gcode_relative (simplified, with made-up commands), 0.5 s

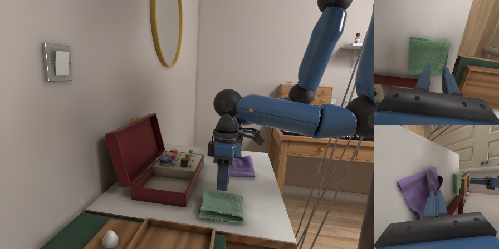R 383 -160 58, -13 84 -53, -8 52 85, 2. L 419 203 101, 0 0 -100, 3 100 0, 30. Base. Camera 388 846 404, 21 -96 -21, -98 -22 3

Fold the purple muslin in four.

T1 G91 G1 X3.7 Y-23.4 Z-13.3 A0.0 B0.0 C0.0 S0.5
T2 G91 G1 X-1.8 Y-47.7 Z-10.3 A-0.1 B0.1 C0.1 S51.9
